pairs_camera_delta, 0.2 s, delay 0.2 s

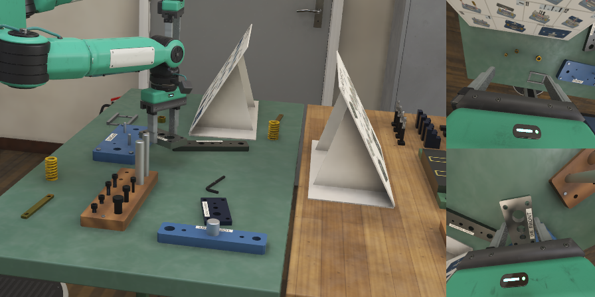R -148 -33 1573, -5 94 33, -66 22 -71, 56. L -153 -329 1932, -5 94 33, -12 32 -94, 110. Base. Camera 582, 5 -94 -34

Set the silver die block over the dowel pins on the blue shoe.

R: position x=-58 y=-45 z=+49 rotation rx=-1.5 ry=+31.0 rz=+11.1 grip=-10 | L: position x=+0 y=+1 z=+1 | base forward=+0 left=+0 turn_left=+0.0
